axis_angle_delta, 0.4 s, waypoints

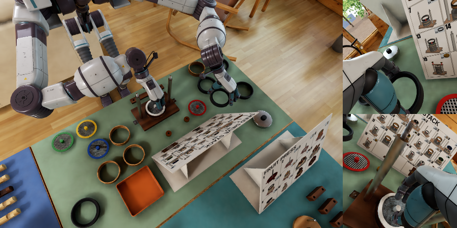R 693 92 84, 0 0 -100, 100 7 0, 30, tips 21 33 153, 33 83 154, 9 86 154. L 817 419 64, 0 -1 -100, -84 -54 0, 106, tips 22 5 154, 34 -123 156, 9 -120 155. Base. Camera 1147 -133 937, -37 27 -89, 51 86 5

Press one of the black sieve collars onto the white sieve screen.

right position: -7.4 -4.8 1.4; rotation: 0.12 -0.03 0.99 1.3; gripper: 3.0; thumb: 0.0 -0.1 0.0; index: 0.1 0.1 0.0; middle: 0.0 -0.2 0.0
left position: -1.4 -10.9 4.6; rotation: 0.03 0.03 -1.00 8.6; gripper: 9.1; thumb: 0.0 -1.3 0.2; index: 0.0 0.4 0.1; middle: 0.0 1.0 0.0
base: 0.0 0.0 0.0
